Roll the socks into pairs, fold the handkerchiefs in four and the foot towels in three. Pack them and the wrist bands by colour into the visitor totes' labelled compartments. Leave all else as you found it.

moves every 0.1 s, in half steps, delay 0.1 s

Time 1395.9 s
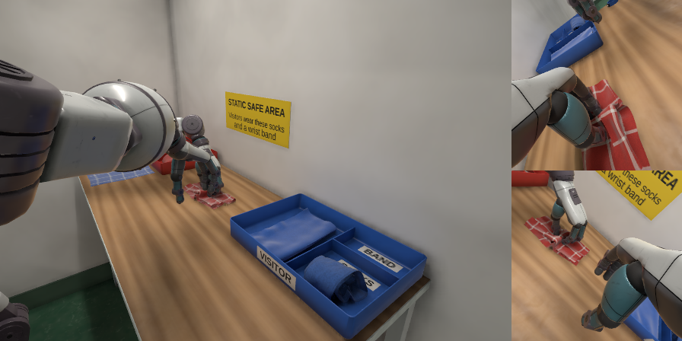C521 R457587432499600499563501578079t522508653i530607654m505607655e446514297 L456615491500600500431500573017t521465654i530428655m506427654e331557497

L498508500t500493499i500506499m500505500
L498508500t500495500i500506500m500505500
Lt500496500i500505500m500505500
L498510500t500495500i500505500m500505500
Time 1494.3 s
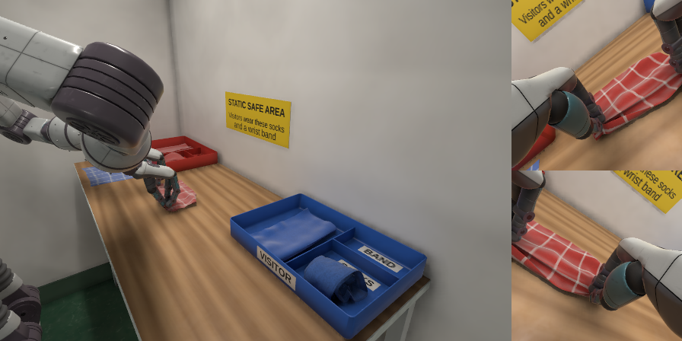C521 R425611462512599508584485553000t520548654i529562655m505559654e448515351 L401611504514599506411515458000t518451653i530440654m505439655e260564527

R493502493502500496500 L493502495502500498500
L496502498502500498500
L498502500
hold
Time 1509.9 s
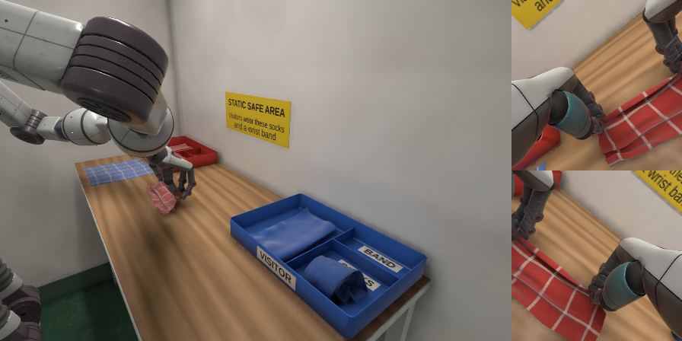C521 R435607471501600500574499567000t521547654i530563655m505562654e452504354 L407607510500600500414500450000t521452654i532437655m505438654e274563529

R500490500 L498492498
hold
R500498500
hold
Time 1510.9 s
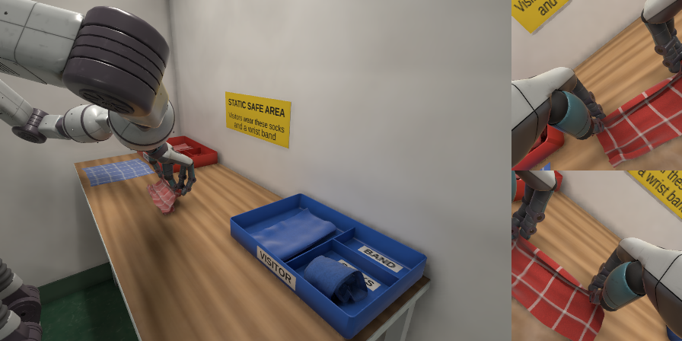C521 R435604472500600499574501567000t521547653i530563655m505562654e452503354 L408605510500600500414500450000t521452654i532437655m505438654e274563529

hold
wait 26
R500488500 L500488500
R500474500 L498474500
R500458500 L498458500
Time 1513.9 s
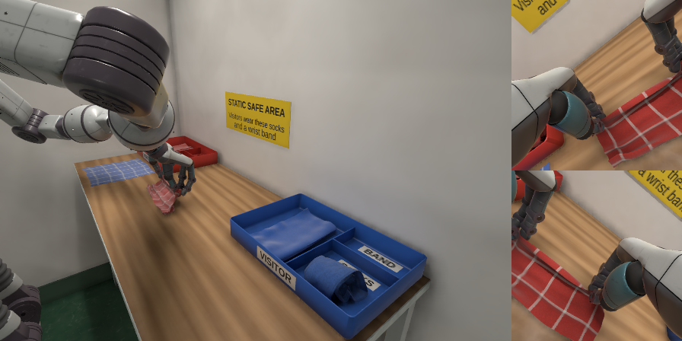C521 R435603472500600499574501567000t521547653i530563655m505562654e452502353 L408603510500600500414500450000t521452654i532437655m505438654e274563530

R498452498e505472493 L498454500
R498446498e505466493 L498448500
R498444498500502500500e505468491 L498446498
R500442500e505468491 L498444498
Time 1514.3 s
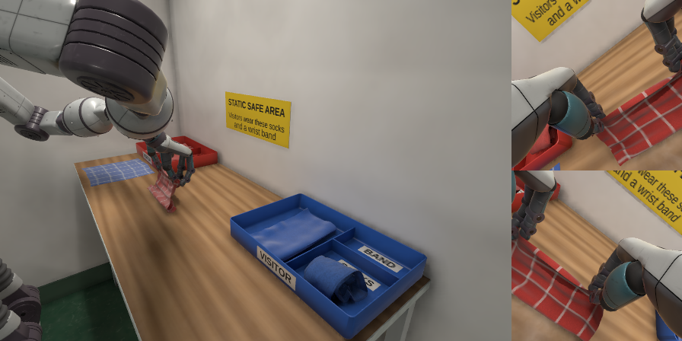C521 R434593471500600500574500567000t521547653i530563655m505562654e453496351 L407593510500600500414500450000t521452654i532437655m505438654e276560532

R498444500e505470491 L500444498
R500442500e503468490 L500442500
R500444500e503468490 L498444500
R500442500500500500500e503468490 L498444500
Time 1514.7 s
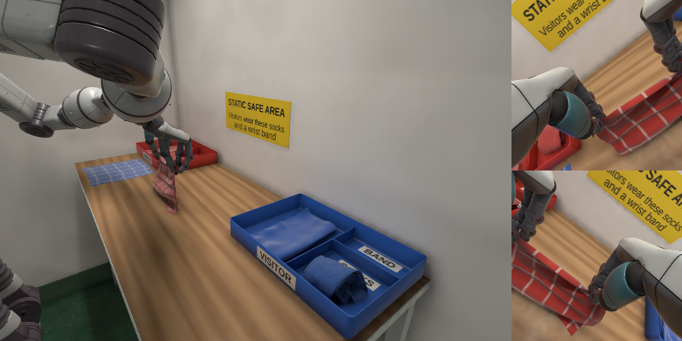C521 R434581471500600500574500567000t521547653i530563655m505562654e454490349 L407581509500600500414500450000t521452654i532437655m505438654e279557535

R498442500e503468490 L498444498
R498442498e503468492 L500444498
R500444498e503468492 L500444498
R500450500e501472494 L498450498e520480517
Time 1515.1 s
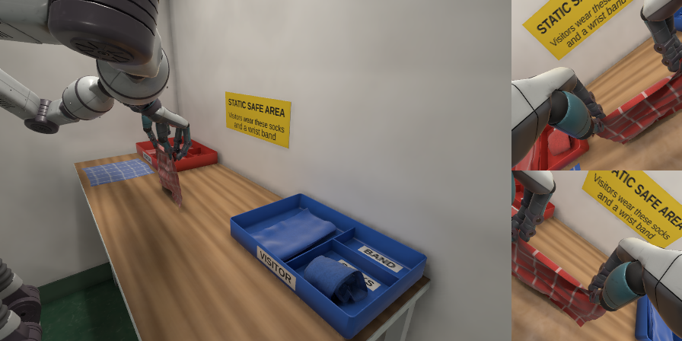C521 R434568471500600500574500567000t521547653i530563655m505562654e454483348 L406570509500600500414500450000t521452654i532437655m505438654e283554537

R500454502e501476494 L498454500
R500464500e500480496 L500464500
R500476498 L500476500
R500486500 L500488500
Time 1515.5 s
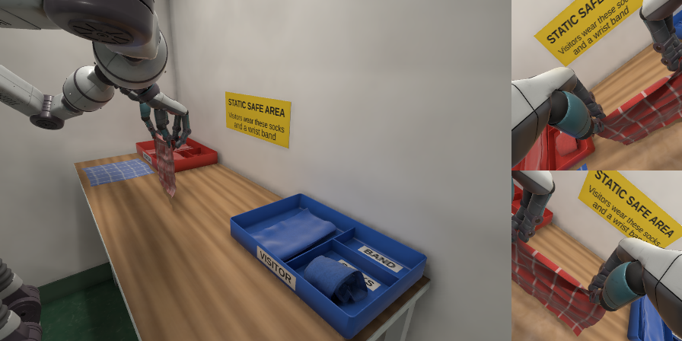C521 R434560471500600500574500567000t521547653i530563655m505562654e454479347 L406561509500600500414500450000t521452654i532437655m505438654e286551540

R500494500
hold
L500500500
hold
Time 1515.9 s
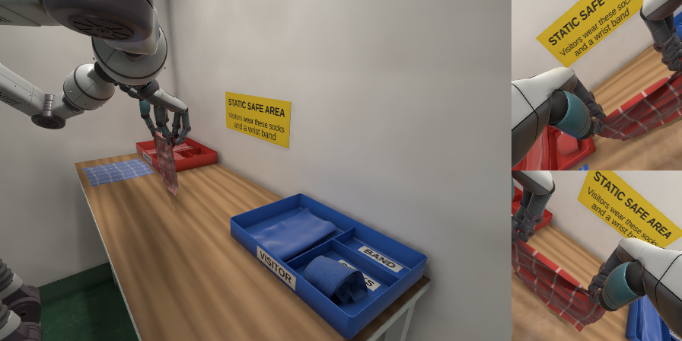C521 R434559470500600500574500567000t521547653i530563655m505562654e454479347 L406560509500600500414500450000t521452654i532437655m505438654e286551540

hold
R502500502 L502500500
L502498502
R502500502 L502498502
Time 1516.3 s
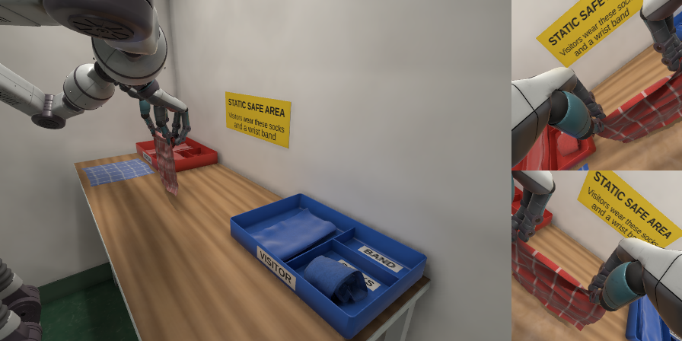C521 R434559471500600500574500567000t521547653i530563655m505562654e454479347 L406560509500600500414500450000t521452654i532437655m505438654e287551540

hold
hold
hold
hold
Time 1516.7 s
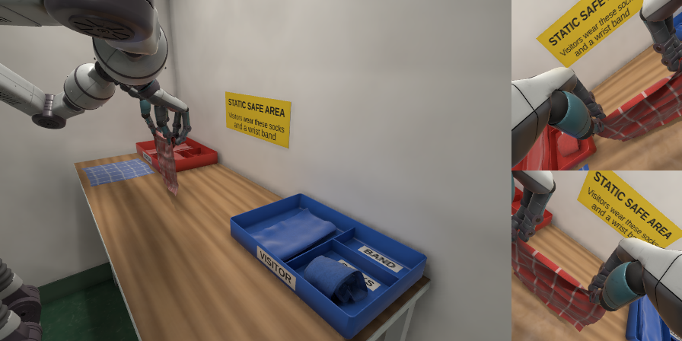C521 R434559471500600500574500567000t521547653i530563655m505562654e454479347 L406560509500600500414500450000t521452654i532437655m505438654e287550540

R506508503 L506508503
R509516507 L511516507
R515526512 L517524512
R520528517502500500500 L522524517
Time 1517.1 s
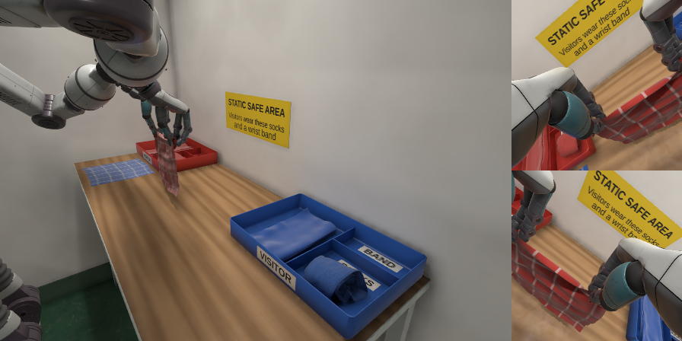C521 R435561472500600500574500567000t521547653i530563655m505562654e454481348 L408562510500600500414500450000t521452654i532437655m505438654e287551539

R524528519 L526526519
R526528519e500508514 L528526520
R528528520 L528526521
R530526522 L527526523
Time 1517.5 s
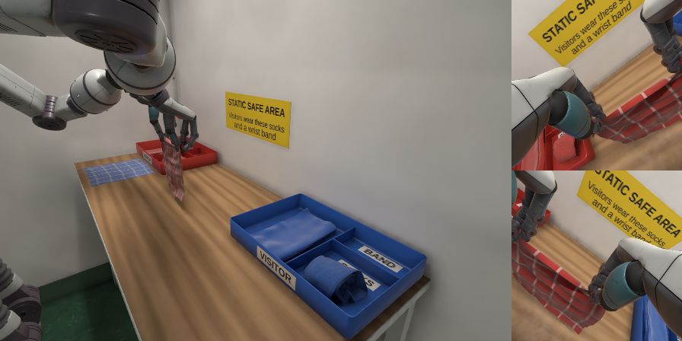C521 R440567476500600500574500567000t521547653i530563655m505562654e455483351 L413567514499600500414499450000t521452654i532437655m505438654e289552538

R530528520 L528528521
R528528520 L528528520
R528530520 L528528520
R526532519500500500500 L526530519
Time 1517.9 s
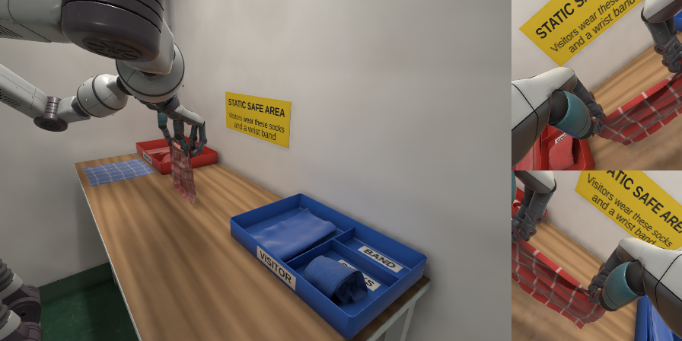C521 R446573480500600500574500567000t521547653i530563655m505562654e455486354 L419573518499600500414499450000t521452654i532437655m505438654e291553537

R528532520e501508522 L526532519500502500500
R526530519 L526532519
R526530519500500500500 L524532519500500500500
R526530519 L524532519
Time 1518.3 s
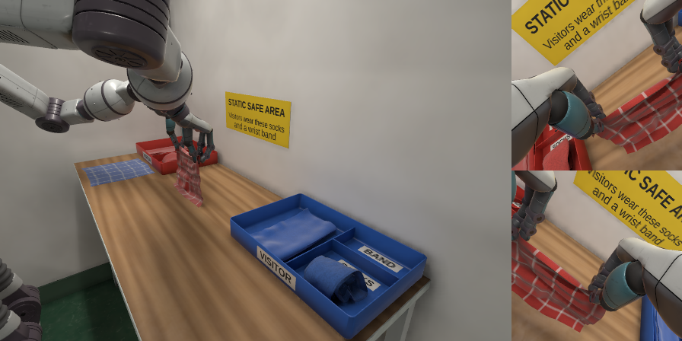C521 R452579484499600500574501567000t521547653i530563655m505562654e455489359 L425580522499600499413499450000t521452654i532437655m505438654e294554535

R526532519 L526532517
R526534519500500502500 L526532517500500500500
R526532519 L524530519500500502500
R526532519 L526530519e517496496
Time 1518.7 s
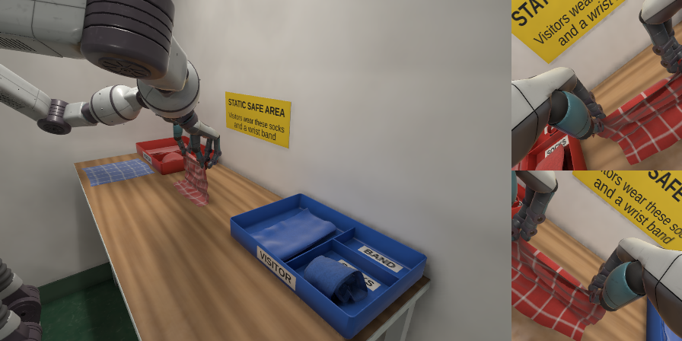C521 R457586488498600499574502567000t521547653i530563655m505562654e454492363 L430586526498600499413498450000t521452654i532437655m505438654e297555534

R524534519500500500500 L526532519
R526532519 L526532519
R526532519e497512526 L524534519500500500500
R526534519498500500500 L524532519500500500500
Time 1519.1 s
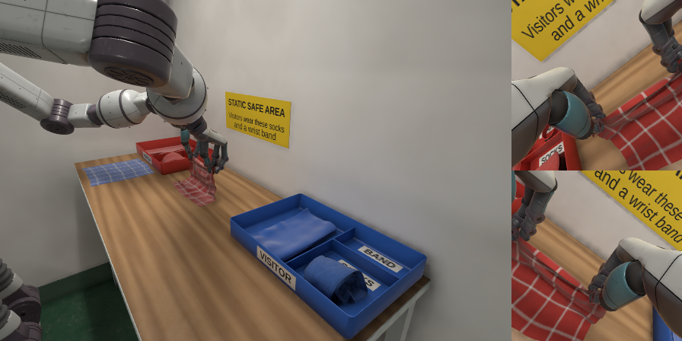C521 R463593492497600499574503567000t521547653i530563655m505562654e453496368 L436593530497600499413497450000t521452654i532437655m505438654e301555532

R528530520498500502500 L526530519500500502500
R526534517498502504500 L526532519498500504500
R526534517496500503500 L524532517495500505500
R526532517495500505500 L524532517495500507500
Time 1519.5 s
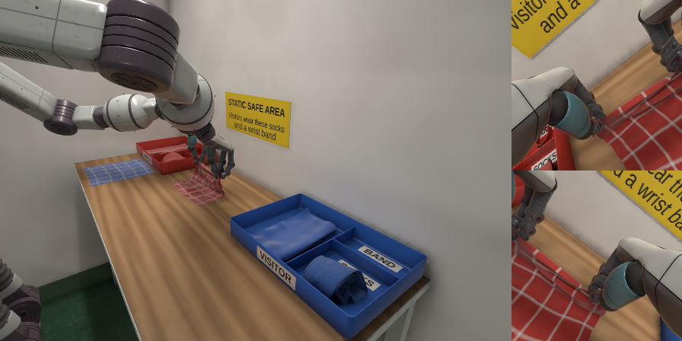C521 R468600496495600497574506567000t521547653i530563655m505562654e452498375 L441600534494600497413494451000t521452654i532437655m505438654e307555530

R522528519495500507500 L522530517497500508500
R518528514495500505500 L520526515497498506500
R515522512496500503500e494504530 L515520512497498506500
R511514507496502503500 L509514507498500504500
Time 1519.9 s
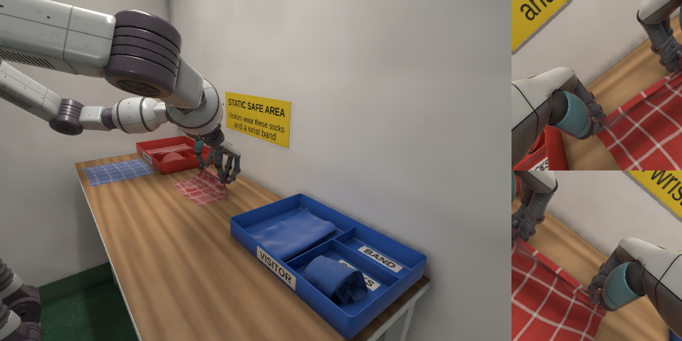C521 R472606499491599492574512567000t521548653i530563655m505562654e451501381 L445606537489599494414488450000t521452654i532437655m505438654e314554528

R507504507 L506506503
R502502500500500500500 L502502502
hold
hold
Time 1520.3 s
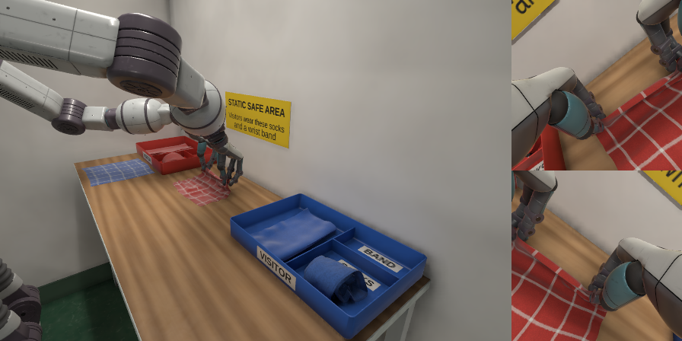C521 R474607500489599491574514566000t521548653i530563655m505562654e451501383 L446607538488599493414486451000t521452654i532437655m505438654e315553528

hold
hold
R498502500 L498502500
R498504498 L498504500
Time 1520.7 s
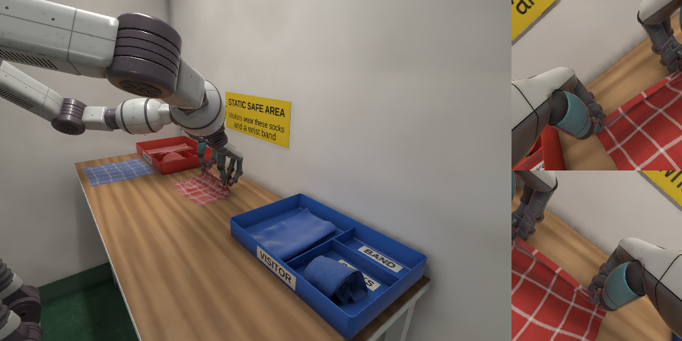C521 R474607500489599491574514566000t521548653i530563655m505562654e451501383 L446607538488599494414486451000t521452654i532437655m505438654e315553528

R498504498 L498504500
hold
hold
hold
hold
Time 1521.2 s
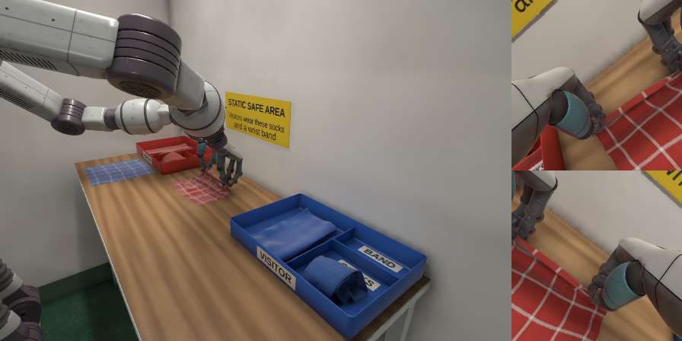C521 R473608500490599491574514566000t521548653i530563655m505562654e451501382 L446608538488599494414486451000t521452654i532437655m505438654e314554528

hold
R504500502t504527488i499481492m501494496 L502500502t504472488i497517492m502507496
R505500505t502505496i500502499m500511500 L504500502t502494496i498497499m501490500
R505500505t501479500i502523501m500528501 L505500505t501521500i499478501m500470502
R508502503t503470501i502532500m500533502 L505500507t502530501i500468500m500466502
R507500505t501471501i502529499m501523500 L507498505t501531501i500470500m500477499
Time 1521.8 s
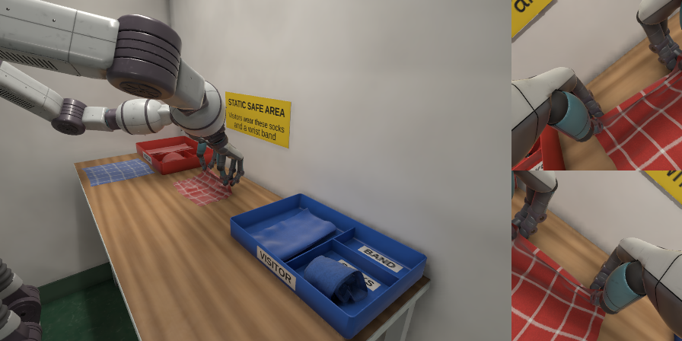C521 R474608500489599491574514566020t521538653i529576656m505581655e451501383 L447608538488599494414486450019t521460653i530424655m506418656e315553528

R505500505t500486500m501511499 L508498503t500515500i500484499m500491498
R503500504 L506500503i500495499
R505500505m500501500 L506502503
R505500505 L505502505
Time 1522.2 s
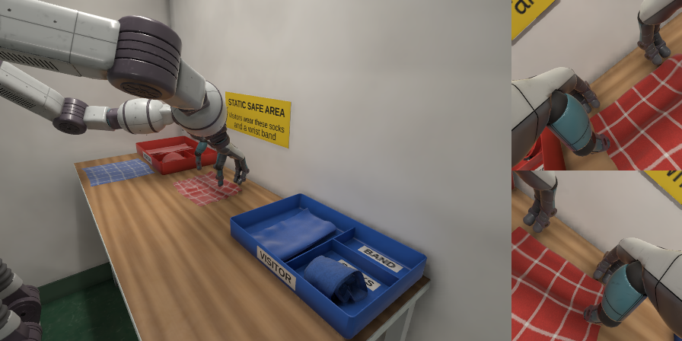C521 R475608501489599491574514566060t521517653i530598654m506598654e450502384 L448608539488599494414486451060t521482654i530402655m506402654e317553527

R507500505t500501500 L505500505
R505500505 L505500505
R505500505 L506500503
R505500505 L506498503
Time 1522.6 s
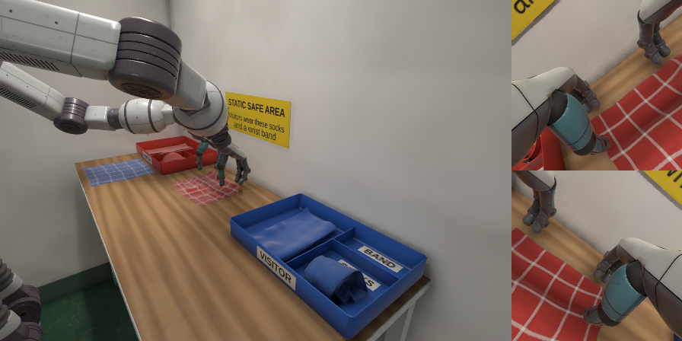C521 R477608502489599491574514566060t521518653i530598654m506598654e450502386 L449608540488599494414486451060t521482654i530402654m506402654e318552527

R508502503 L505500505
R506502503 L505500505
R505500505 L505500505
R505500505 L507498505
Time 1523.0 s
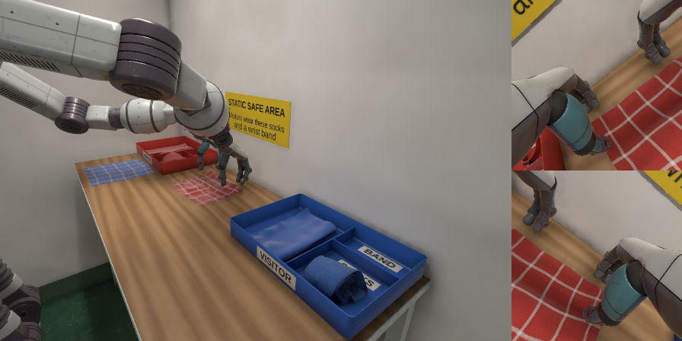C521 R478608503489599491574514566060t521518653i530598654m506598654e450502387 L450608541488599493414486451060t521482654i530402654m506402654e319552527

R507500505498498500500 L507500505
R505500505 L505500505
R505500505500500500500 L503500504
R504500502 L504500502
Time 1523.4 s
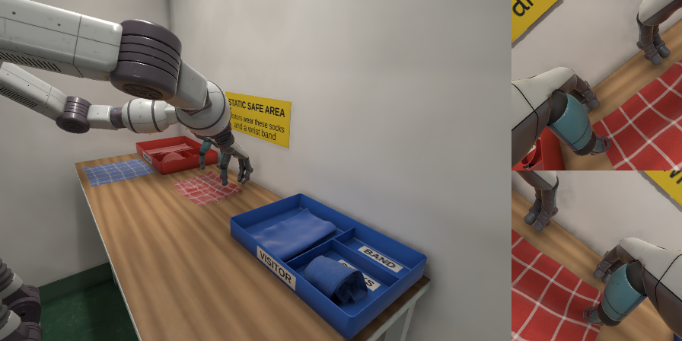C521 R479608504489599490573514567060t521518653i530598654m506598654e449502388 L452608542488599494414486451060t521482654i530402654m506402654e321551527

L502500500
hold
hold
hold
R497490496502500498500 L495490495500498498500
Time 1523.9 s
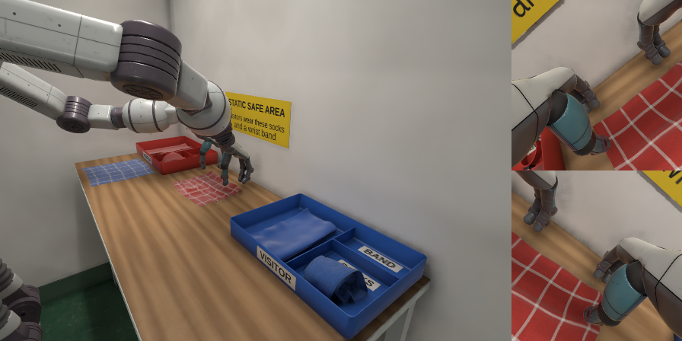C521 R480608504489599491573514566060t521518653i530598654m506598654e449502388 L452608542488599494414486451060t521482654i530402654m506402654e321551527

R493478489505500495500e511482479 L487480488502496496500
R492470481505500493500 L478472481505494493500e466506514
R487470476507500493500 L473472477505494491500
R477480471507500495500 L465480472503494492500
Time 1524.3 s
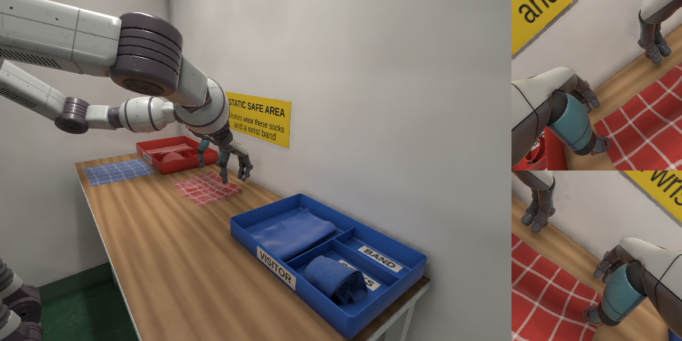C521 R479604502493600493574509567060t521518653i530598654m506598654e451499382 L449603540492600496415491448060t521482654i530402654m506402654e314553529

R474486467505500495500 L460492467503494494500
R468496462505498495500 L458500463502494496500
R468500464505498495500e506500454 L458502465502494496500
R468504464504498497500e505500462 L462502467502496496500
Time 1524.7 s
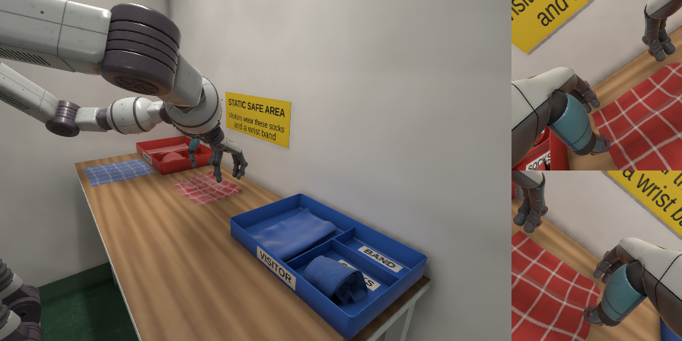C521 R473601495498600498574503568059t521518653i530598654m506598654e453499371 L441601533497600498417496444060t521482654i530402654m506402654e305558529

R471502470 L465502472502496496500
R479502477502498498500 L473502477502496498500
R486502484 L482502482
R491504489 L491502491500498500500
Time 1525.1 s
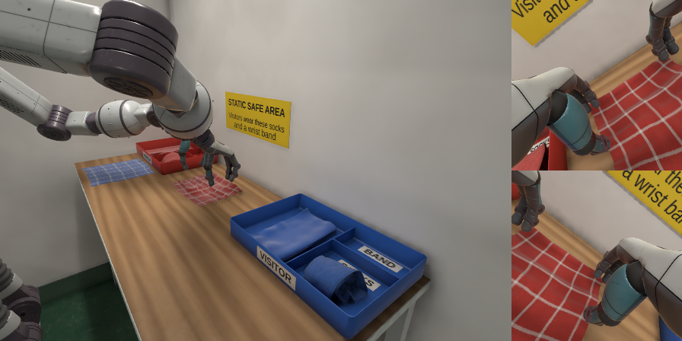C521 R468602489501600501573499568059t521518653i530598654m506598654e453499365 L434602527500600500419500441060t521482654i530402654m506402654e299561528

L498500498500500500500
hold
hold
hold
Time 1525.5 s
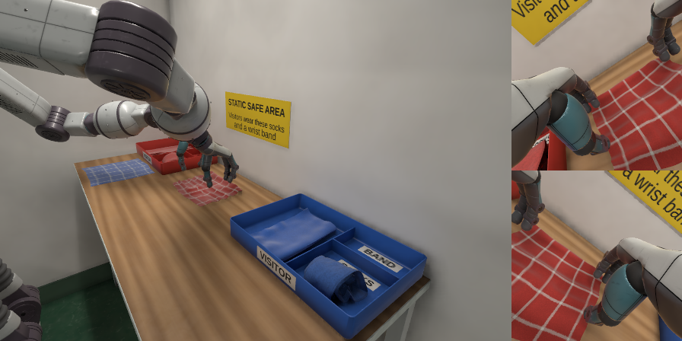C521 R467602489500600500573499568059t521518653i530598654m506598654e453500365 L434602527500600500419500441060t521482654i530402654m506402654e298561528

hold
R502498500
hold
hold
hold
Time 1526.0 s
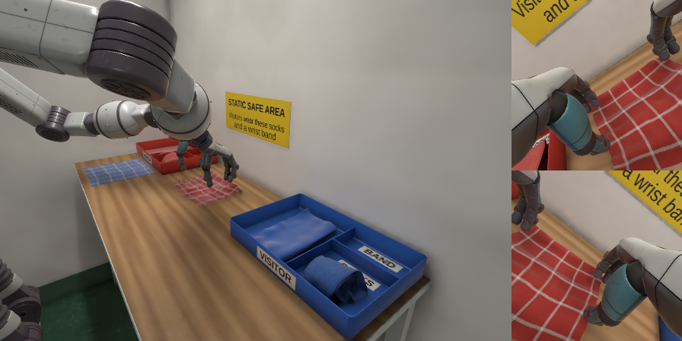C521 R467602489500600500573499568059t521518653i530598654m506598654e453499365 L434602527500600500419500441060t521482654i530402654m506402654e298561528

R502508502 L502508500500498500500
R505516505 L504516500500494500500
R507528509500498500500 L508528503502492500500
R509532511 L510534503502494498500
R507536507 L506538503500496498500
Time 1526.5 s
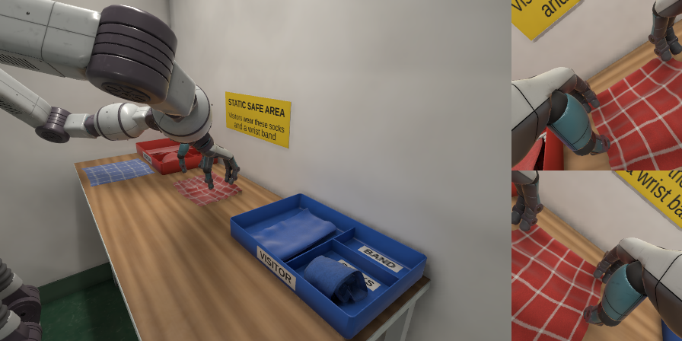C521 R468606490500600500572500569059t521518653i530598654m506598654e452502367 L435606527500600500422500438060t521482654i530402654m506402654e300563525

R504536502e495518511 L502538502e499506494
R502528500e495512509 L500528502
R500518502e497508506 L500518502
hold
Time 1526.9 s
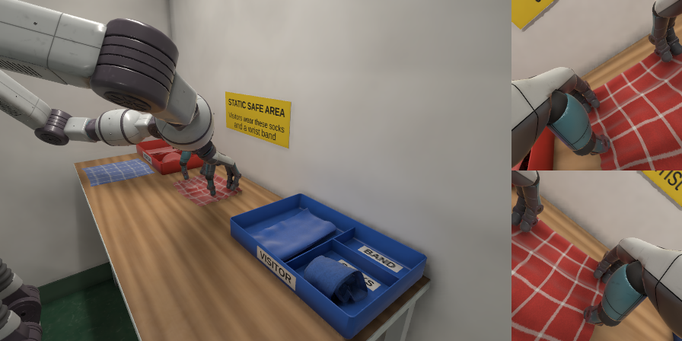C521 R469612491500600500572500569059t521518653i530598654m506598654e451505369 L436612528501600500422501437060t521482654i530402654m506402654e299563524

R498508500
R500500500 L502498500
hold
hold
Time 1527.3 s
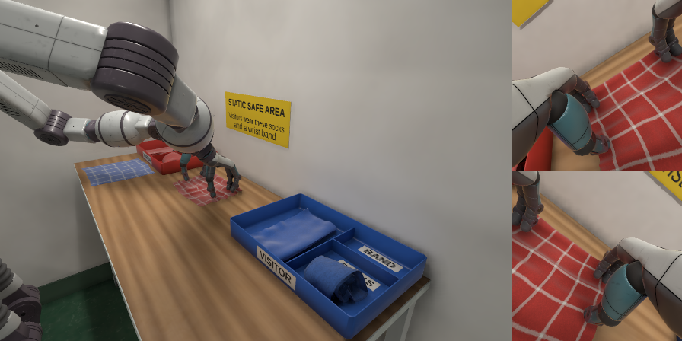C521 R469613491501600500572499569059t521518653i530598654m506598654e451506369 L436613528501600500422501437060t521482654i530402654m506402654e299564524

hold
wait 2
R500502500 L500502500
R500504500 L500504500
R500506500 L500506500
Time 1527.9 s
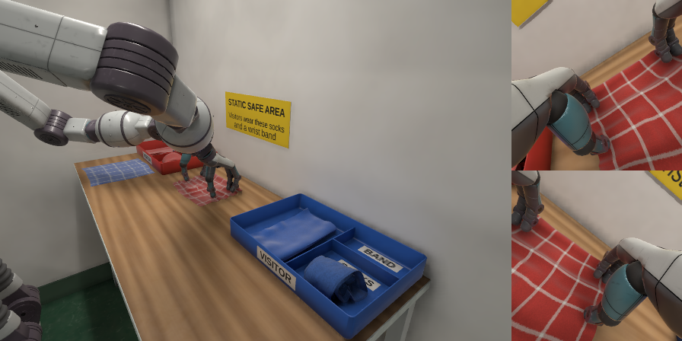C521 R469614491500600500572499569059t521518653i530598654m506598654e451506369 L436614527501600500422501437060t521482654i530402654m506402654e299564524

R500506500 L500506500
R500506500 L500508500
R500506500 L500508500
R500506500 L500506500
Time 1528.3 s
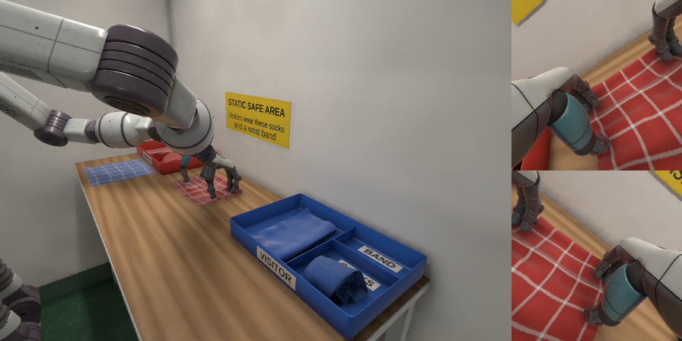C521 R469614491501600500572499569059t521518653i530598654m506598654e451507369 L436615527501600500422501437060t521482654i530402654m506402654e299564524

L500508500
hold
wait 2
L500506500502500500500t500500499
Li500501500
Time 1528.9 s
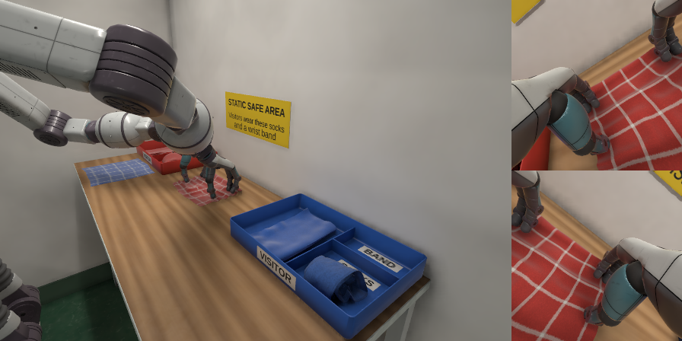C521 R469614491501600500572499569059t521518653i530598654m506598654e451507370 L435615527500600500422500437060t521482653i530401654m506402654e299564523

R500504500t501500500 L502504500500500500500
Rm500501501
hold
R500502500 L500504500500500502500t500500501
Rt501499500 Lm500499501
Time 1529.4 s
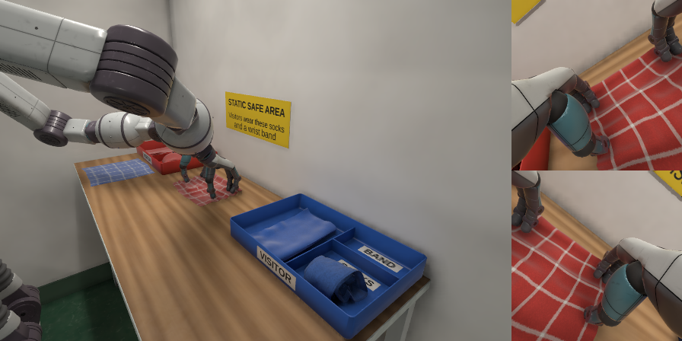C521 R469614491501600500572499569059t521518653i530598654m506598654e451507369 L436615527501600500422501437060t521482653i530402654m506402654e299564523

Li500501501
hold
R502502500500498500500t499500500
Lm501499500
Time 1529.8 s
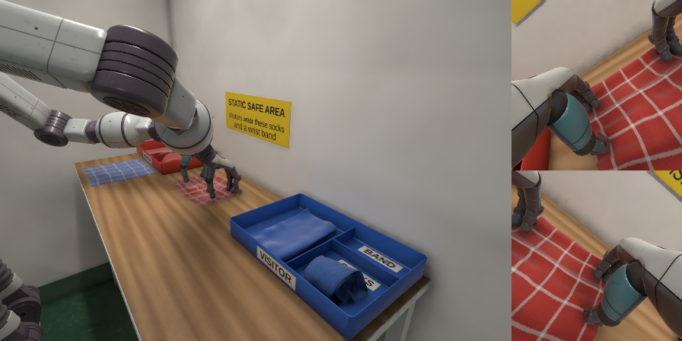C521 R469614491501600501572499569060t522517653i530598654m506598655e451507369 L436615527500600500422500437060t521482653i530402655m506402655e300564523

hold
Li501500500
R500504500
Rm500501500 L500506500m499500500
R500506500 L500508500
R500508500 Li500500499
Rt500501500 L500510500m500501499
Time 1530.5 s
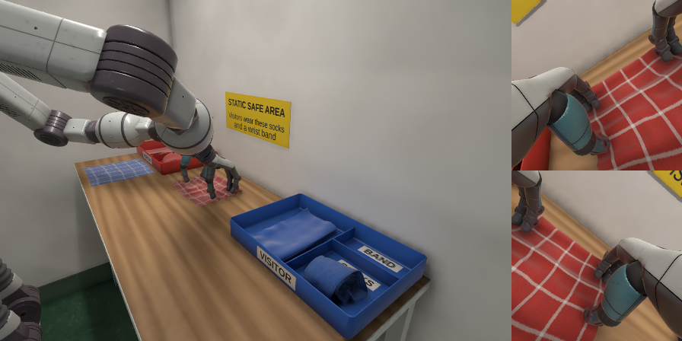C521 R469614491501600501572499570060t521518653i530598654m506598655e451507369 L436615528500600500423501437060t521482653i530403655m506401655e300564523

hold
hold
R502508500
Rt501500500 Li500499501
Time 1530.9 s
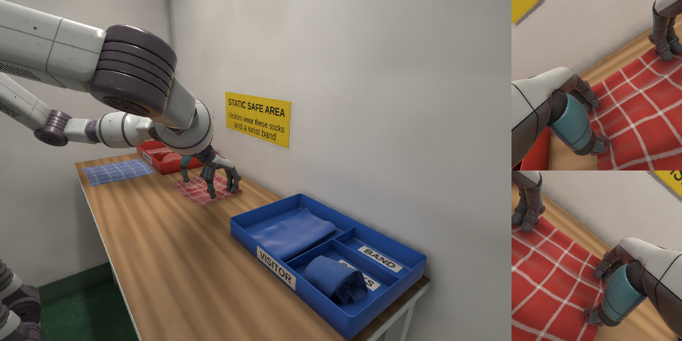C521 R469614491501600500572499570060t521518653i530598654m506598654e451507369 L436615527500600500423500437059t521482653i530402654m506402654e300564523

L500508500
hold
Lt500500499i499499500
Rm499500500
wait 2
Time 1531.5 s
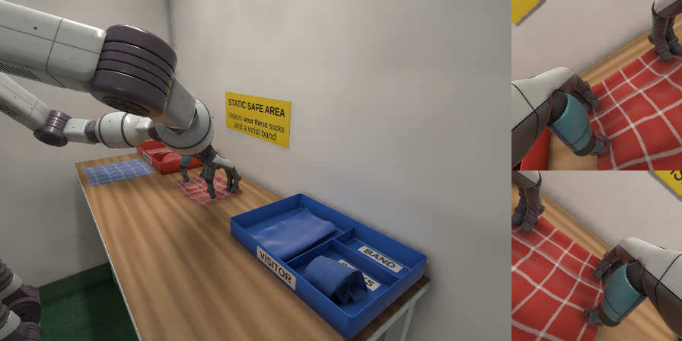C521 R469614491501600500572499570060t521518653i530598654m505598654e451507369 L436615527501600500422501437059t521482653i529402654m506402654e299564523

hold
Rt501501501 Lt500500501
Rm501501501 L500508502500500500500
hold
R500508500 L500510500i501500500
Lt500501500
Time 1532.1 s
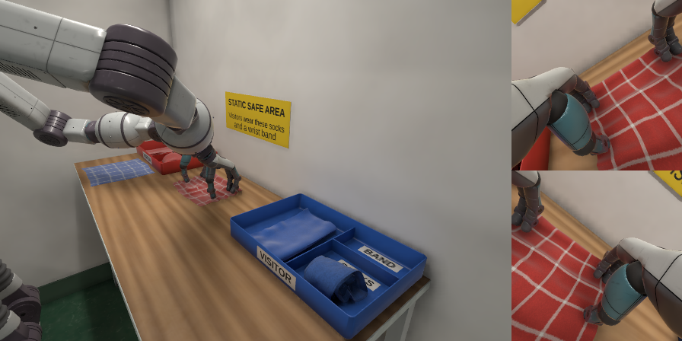C521 R469614491501600500572499570060t522518654i530598654m506598655e451507370 L436615527501600500422501437059t521482653i529402655m506402654e299564523

hold
Rt500501499
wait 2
Rt500501500i500499501m500499500 Lt500499500i500501500
R502508502t500505500i500496500m500495500 L502510502t500496500i500504500m500504500
